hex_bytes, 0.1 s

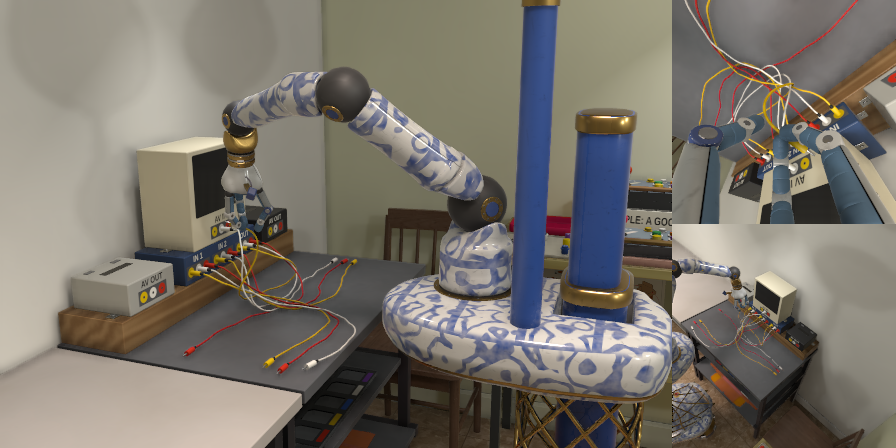R -218 394 1558, -5 97 22, -98 -9 16, 15, tips 0 -34 147, 6 -1 143, -7 -1 143. Base. Camera 608, 0 25 97, 100 2 0

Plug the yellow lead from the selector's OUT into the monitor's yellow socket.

75281386582B7D48CFE80800800800800800800800800800800800800
